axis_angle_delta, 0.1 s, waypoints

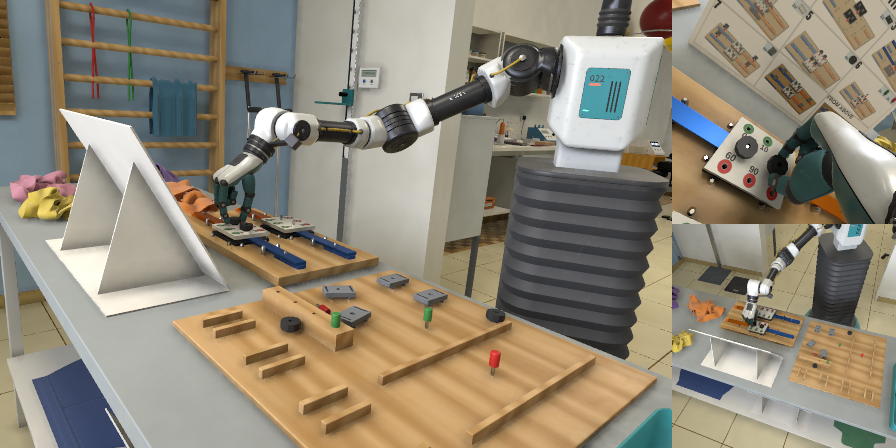R 453 -713 61, 0 0 -100, 87 -50 0, 11, tips 15 28 125, 16 63 126, 7 45 69, -10 42 62, -21 41 56. Base. Camera 1344 -165 315, -91 -32 -24, -35 93 7

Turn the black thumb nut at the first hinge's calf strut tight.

position: 0.0 0.0 0.0; rotation: -0.55 0.40 -0.74 0.7; gripper: 1.7; thumb: 0.0 -0.4 0.0; index: 0.0 0.5 0.0; middle: 0.0 0.0 -0.1; ring: 0.0 0.0 -0.2; little: 0.0 0.0 0.0
base: 0.0 0.0 0.0
